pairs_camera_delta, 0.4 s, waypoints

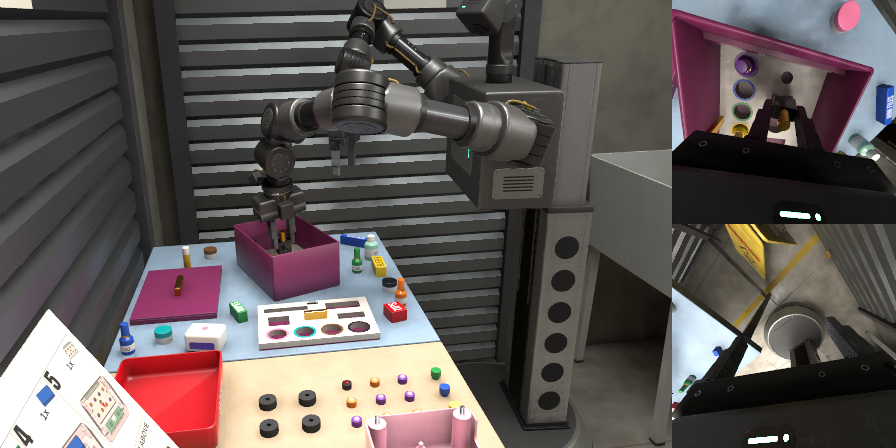R 24 -165 1687, 2 94 33, 38 -32 87, 110. L -123 38 1361, 4 87 50, 87 -28 41, 31. Base. Camera 553, -2 -94 -33

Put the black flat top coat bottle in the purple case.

R: position x=+0 y=+0 z=+0 | L: position x=-1 y=+9 z=+2 grip=-7
